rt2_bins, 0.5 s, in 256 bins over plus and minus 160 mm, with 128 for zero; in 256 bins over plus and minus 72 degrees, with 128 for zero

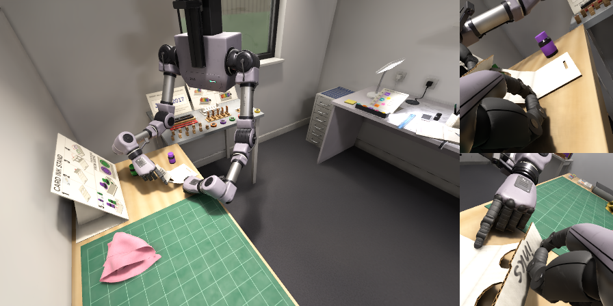R 498 -38 51, -16 15 -98, 39 92 8, 0, tips 33 78 94, 27 111 121, 5 40 64, -11 38 58, -27 36 55. L 445 118 -15, -11 -34 -93, 13 93 -35, 0, tips 33 -78 95, 27 -112 121, 5 -40 64, -11 -37 59, -27 -36 54. Base. Camera 975 604 731, -71 -37 -60, -44 90 -3

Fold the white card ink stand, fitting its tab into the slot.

0 81 144 151 134 122 127 255 128 128 128 128 128 128 128 128 128 128 128 128 128 128 128 128 128 128 128 128 128 255 128 128 128 128 129 127 128 128 128 128 128 128 128 128 128 128 128 128
